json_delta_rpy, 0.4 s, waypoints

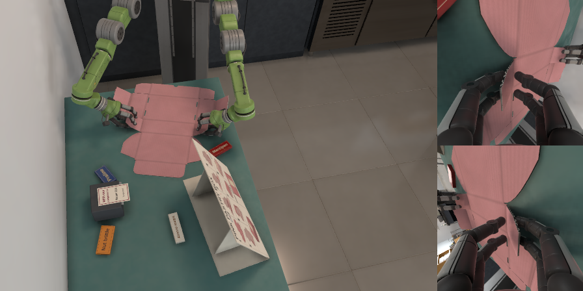R 592 -150 31, -10 69 -72, -1 -72 -69, 13, tips 19 -15 147, 18 14 146, -18 15 146, -18 -14 146. L 598 159 30, -15 -68 -72, -3 -72 69, 13, tips 18 14 147, 18 -14 146, -18 -15 146, -18 15 146. Base. Camera 1738 240 1428, -60 0 -80, -6 100 4

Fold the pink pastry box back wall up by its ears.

{"right": {"position": {"x": -1.3, "y": -0.4, "z": 2.1}, "rotation": {"roll": 0.0, "pitch": 0.1, "yaw": 0.1}, "index": {"index_x": 0.0, "index_y": 0.0, "index_z": -0.1}, "middle": {"middle_x": 0.0, "middle_y": -0.7, "middle_z": 0.1}, "ring": {"ring_x": 0.0, "ring_y": -0.2, "ring_z": 0.1}}, "left": {"position": {"x": -0.9, "y": 0.2, "z": 2.2}, "rotation": {"roll": 0.1, "pitch": -0.2, "yaw": 0.1}, "thumb": {"thumb_x": 0.0, "thumb_y": -0.3, "thumb_z": -0.7}, "index": {"index_x": 0.0, "index_y": 0.3, "index_z": -0.2}, "middle": {"middle_x": 0.0, "middle_y": 1.1, "middle_z": -0.2}, "ring": {"ring_x": 0.0, "ring_y": -0.2, "ring_z": -0.2}}}
